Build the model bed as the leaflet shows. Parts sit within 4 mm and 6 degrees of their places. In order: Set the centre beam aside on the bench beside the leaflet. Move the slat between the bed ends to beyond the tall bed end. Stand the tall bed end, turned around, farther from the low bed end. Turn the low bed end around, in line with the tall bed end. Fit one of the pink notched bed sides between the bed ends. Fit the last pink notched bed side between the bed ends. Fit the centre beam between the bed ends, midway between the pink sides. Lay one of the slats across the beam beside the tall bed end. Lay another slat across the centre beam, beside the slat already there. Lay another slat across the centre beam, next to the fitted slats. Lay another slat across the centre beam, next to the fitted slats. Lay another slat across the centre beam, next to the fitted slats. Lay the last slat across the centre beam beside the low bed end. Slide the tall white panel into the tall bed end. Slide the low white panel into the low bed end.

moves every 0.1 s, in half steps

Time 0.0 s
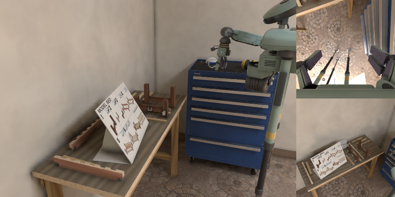C521 R620594639489599498555508583120e713561631

hold
R494498501500500502500
R482496500503498504500
R464506503505494507500
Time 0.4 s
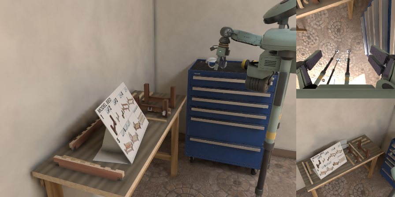C521 R618594639487599499554508584120e712561631

R448522505510492511500
R434538507510492515500
R422548506512490517500
R424550506512490517500
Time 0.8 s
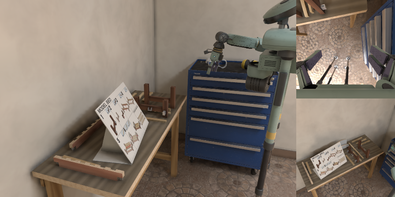C521 R603602640477597505548507588120e706563637

R430548505512492517500
R448534505511494511500
R466520502512498502500
R474512501510500499500e474494514
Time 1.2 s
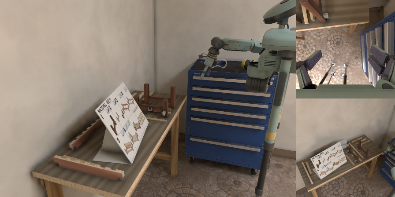C521 R594608641472595511545503589120e700564641

R474510501506500499500e469514524
R478508503e473524526
Re486514514
hold
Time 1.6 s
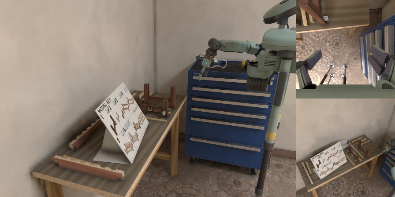C521 R590610641473595513545500590120e695566645

hold
hold
E490505
E469517
E446530
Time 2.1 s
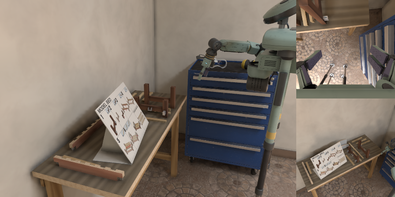C521 R590610641473595514545500590120e695566645

E437535
E450528
hold
hold
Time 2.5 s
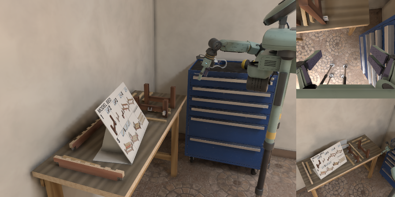C521 R590610641473595514545500590120e695566645

hold
hold
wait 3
B502503500
B507510500
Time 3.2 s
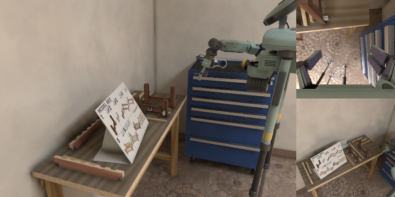C521 R590610641472595514545500590120e695566645

B513518500
B518526500
B522532500
B525537500
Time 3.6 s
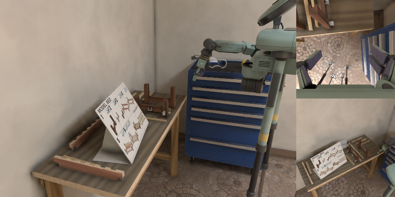C521 R581610637472595513545500590120e684566641

B526539500
B526539499
B526537499
B524534500
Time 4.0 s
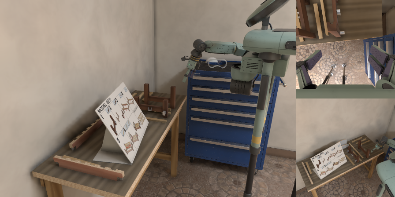C521 R561610629473595514545500589120e666566633

B520529500
B515523500
B509514500
hold
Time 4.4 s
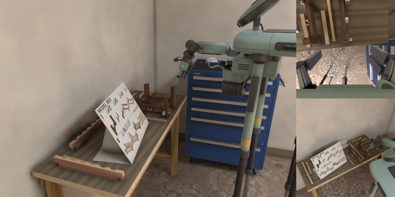C521 R550610624473595514545500589120e655566629

hold
hold
hold
hold
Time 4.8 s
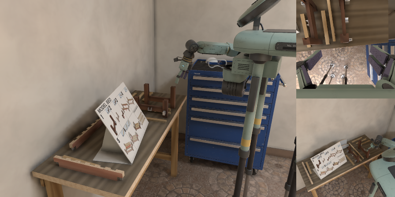C521 R550610625473595514545500589120e655566629

R490492496502502504460
R476488490504502509460
R455496480509504516460
R436510473511506521460
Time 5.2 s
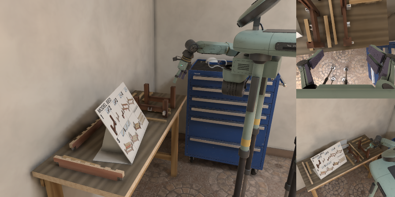C521 R545608623467593517546500589109e653565629

R426512468513506525460e455496517
R425510471512508523460e441516529
R426524475514510522460e433518531
R426544479513510521460
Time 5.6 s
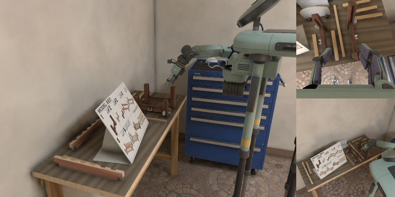C521 R530612617454585528552500586074e641566634

R428562485513508521466
R424570491511506521500
R421570503510500519500
R419566515509494516500
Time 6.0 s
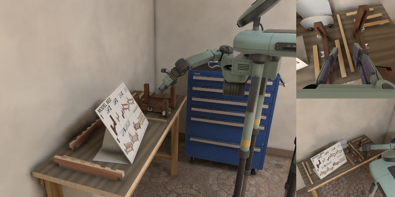C521 R514625615445575536555500584039e625569639

R417558529507486510500
R416548542505478507500
R420538551502474504500e478538509
R429534554501474502500e485524506
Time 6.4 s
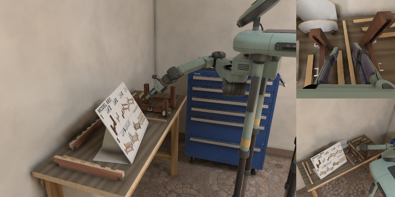C521 R497635622436571530543500590040e617579642

R447532544500478500500e486518504
R469526529500486500500e488522503
R487516514e494516502
R496506506
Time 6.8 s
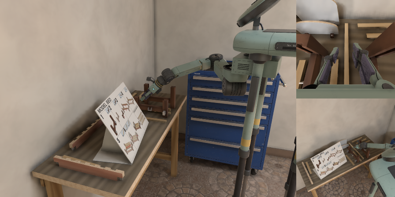C521 R489641628434571523533500594040e614582642

hold
hold
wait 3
R502502499
hold
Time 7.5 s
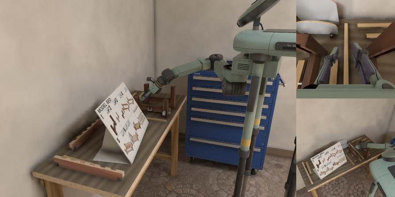C521 R489641629433571523533500594040e614583642

hold
hold
R495518504
R490538507501500497500
R486548508
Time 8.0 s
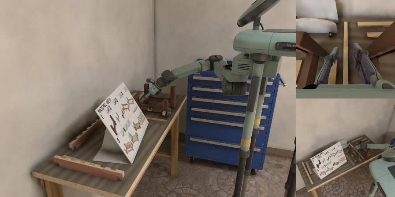C521 R488644629434571523533500594040e613585643

R485546506
R487540505
R491536504
R495522504
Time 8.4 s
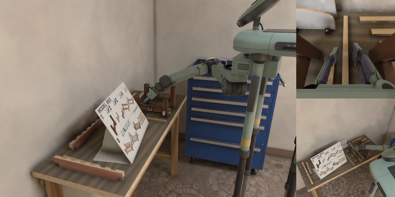C521 R485652630434572523533499594040e610591643

R498508501
hold
R500500500500500500460
hold
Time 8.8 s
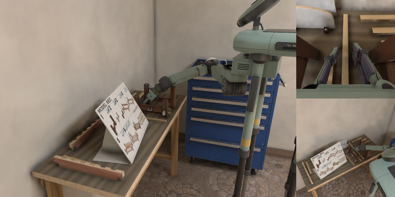C521 R485654631434572523533499594039e610592643

hold
hold
hold
hold
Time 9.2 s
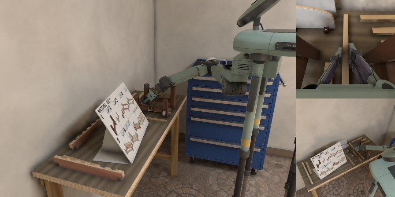C521 R485654631434572523533499594016e610592643

hold
hold
hold
hold
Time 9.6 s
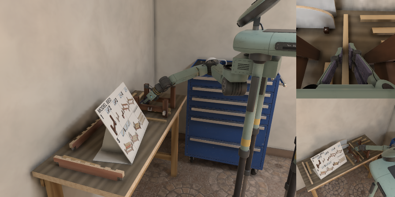C521 R485654631434572523533499594015e610592643

hold
hold
R499480498e502480499
R501456497e506464498
R505430496500498500500e511448495
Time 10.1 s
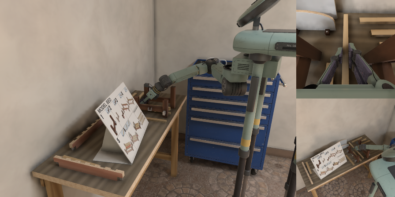C521 R485650630434571523533500594015e610589643

R512416493500494500500e521442493
R523408484500488500500e537438491
R538404471500480500500e555438487
R549418457500474500500e564452486
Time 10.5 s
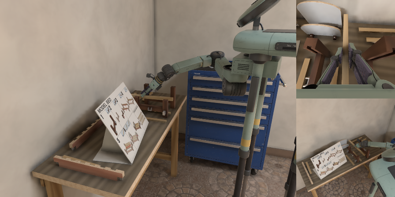C521 R489634628433571520527499596015e617576641

R560430446500468500500e576464485
R565450438498464501500e579482486
R565462433498462501500
R561470429500460500500
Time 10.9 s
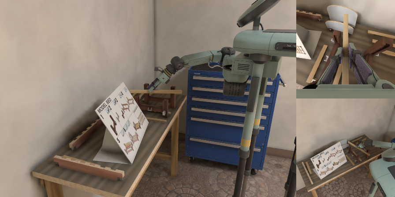C521 R503620615430571501501499600015e633571638

R558474421499460498500
R550478414499460498500
R542482409498460501500
R531486400498460501500
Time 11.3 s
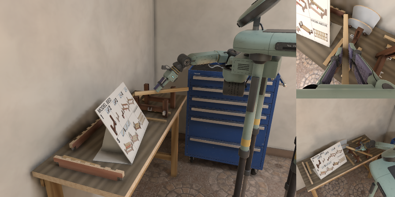C521 R514615597432571482474499596015e641575637

R522492393500462500500
R506502387499464498500
R493514392499468498500
R483524392500470500500
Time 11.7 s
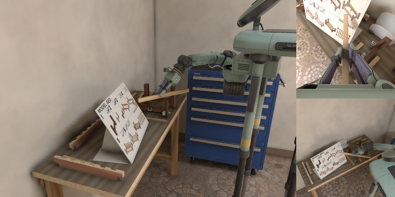C521 R516615575440572466450500587015e632577640

R474532398500472500500
R469540400500472500500
R467542406500472500500
R466544404500468500500
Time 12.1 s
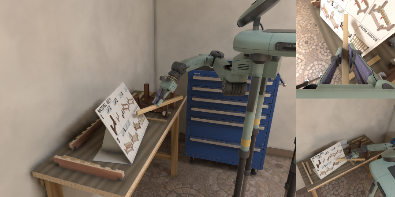C521 R510623554448572454434499575015e610577641

R466544404500468500500
R468544405500466500500
R473544405500462500500
R476546408500462500500
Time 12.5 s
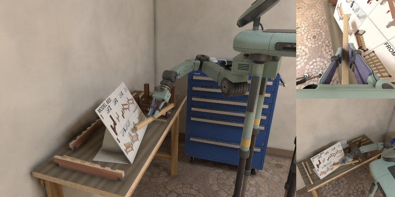C521 R503632534461572443417500556015e586584637

R480552411500462500500
R482562423500468500500
R488568440501474502500
R493562464501484502500
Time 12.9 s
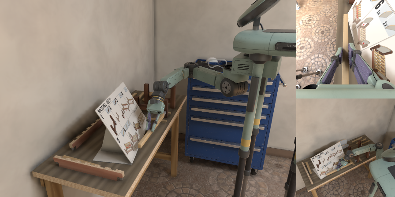C521 R500644518476572435406500534015e568594630

R497550482500492500500
R498526496
hold
R501500502
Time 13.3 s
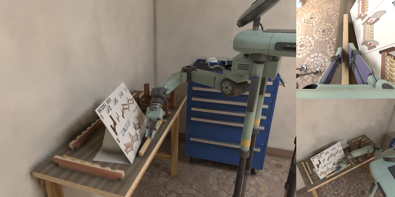C521 R499651516478572434405500531015e566598628

hold
R500502500
R499508503
R499514503
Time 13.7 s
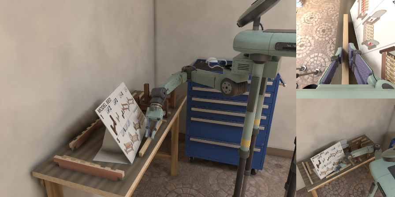C521 R499652516478572435405500531015e566599628

R499516503
R501514502
R500508500501500502500
R500504500
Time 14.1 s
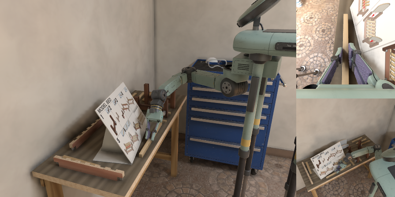C521 R499654516478572434405499531015e566600629

hold
hold
R500502500500500500515
hold
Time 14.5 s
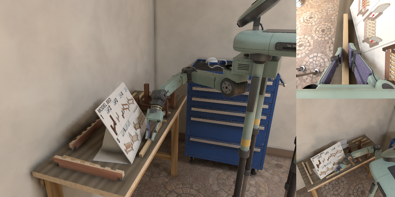C521 R499655516478572434405499531017e566600629

R500502500
hold
hold
hold
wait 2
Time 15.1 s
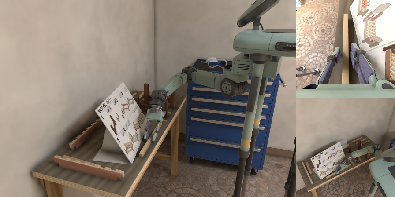C521 R499654516478572434405499531030e566600629

R500482506
R504462514500500500503
R507450521500502500500
R509452527502506499500
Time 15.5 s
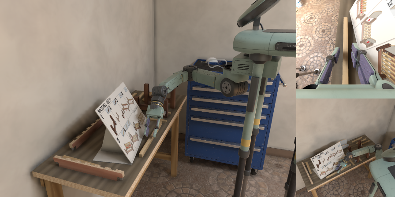C521 R500649518477572434405499531033e569597630

R509460542504516498500
R513470555506526498500
R514474568507532495500
R515474572508534494500
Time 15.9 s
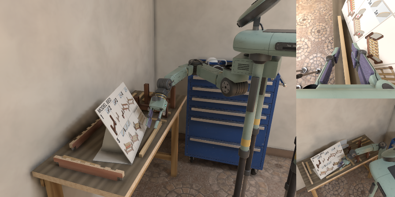C521 R502642528470574440410499544033e579587635

R512466575508536494500
R512458575508538494500
R512464573508536492500
R511472571507532491500
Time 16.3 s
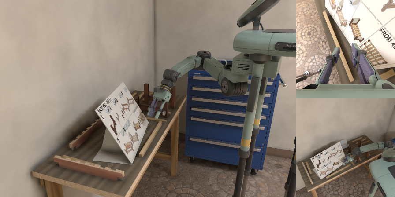C521 R505633545458580456427499568033e592574637

R512470573505532491500
R512462573507536491500e551472502
R513454571507536491500e545484503
R513448571507538491500e540480498
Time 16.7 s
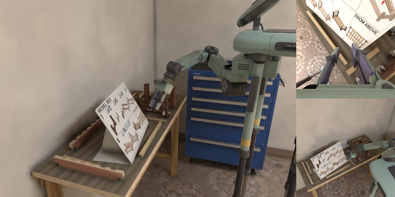C521 R508626560454584471446500584033e603568638

R514444570506538489500e535488500
R514442568506538489500e528488499
R513444566503536488500e517496499
R512446569503538488500e516490497
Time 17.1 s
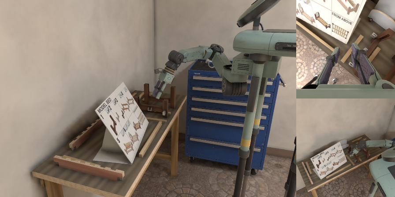C521 R511614575455588486471500596033e610566638

R511454567503538488500e514486496
R511462567502538488500e506498499
R511476567502536488500e506498499
R507488569501536487500e501504502
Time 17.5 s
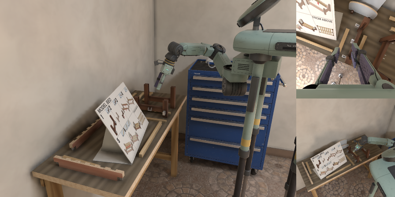C521 R513606589461592499498500600033e613565638

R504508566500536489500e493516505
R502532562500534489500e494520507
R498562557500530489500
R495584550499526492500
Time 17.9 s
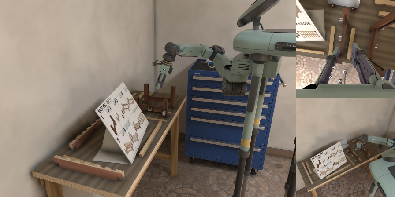C521 R514610601468595506520500598033e612568639

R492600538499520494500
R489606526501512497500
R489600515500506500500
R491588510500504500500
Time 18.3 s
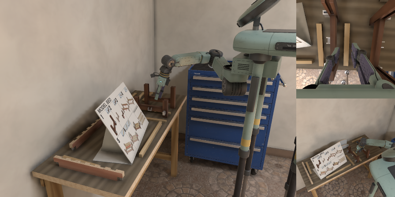C521 R512633608473596509532500595033e611576641

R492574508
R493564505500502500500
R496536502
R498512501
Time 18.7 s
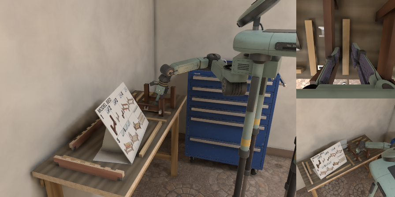C521 R511646610473596509534500594033e609582642

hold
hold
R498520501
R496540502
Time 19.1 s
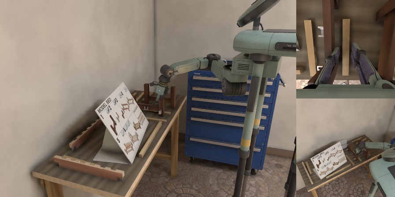C521 R511647610473596510534500594033e609582642

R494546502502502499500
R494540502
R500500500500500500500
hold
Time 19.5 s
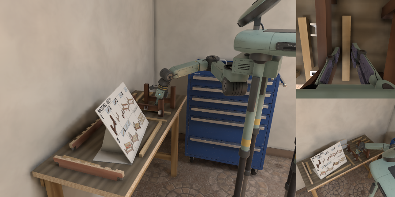C521 R510652610473596509534501594033e608585642

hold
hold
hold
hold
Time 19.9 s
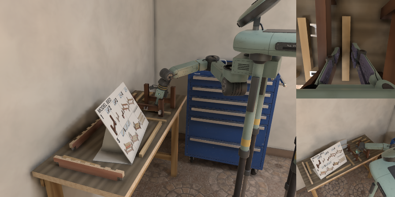C521 R510652610473596510534500594033e608585642

R501494502495500498500
R502488504489500494500
R500482504485500491500
R498480505483500490504
